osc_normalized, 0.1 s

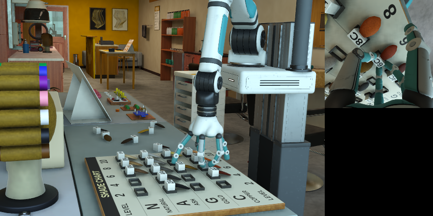R 313 321 43, 0 0 -100, -9 100 0, 27, tips 0 -22 145, 90 -29 145, 13 18 145, -12 18 145, -90 -29 145. Base. Camera 684 1479 433, -19 -96 -18, -98 19 2

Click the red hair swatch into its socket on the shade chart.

[0.000, -0.004, 0.002, 0.000, 0.000, 0.000, 0.84, 0.000, -0.031, 0.028, 0.000, 0.000, 0.000, 0.019, 0.034, 0.023, -0.016, 0.029, 0.028, 0.000, 0.000, 0.000, 0.000, 0.000, 0.000]
